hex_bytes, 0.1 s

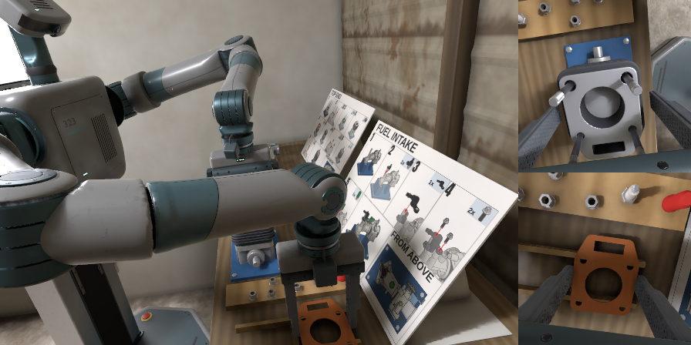R 54 469 403, 0 100 0, 100 0 7, 87. L -71 385 650, 0 100 0, -100 0 -7, 126. Base. Camera 493, -5 39 92, 99 13 0

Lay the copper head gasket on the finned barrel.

8018047A98008008006577DC7F7741800800800046800800800
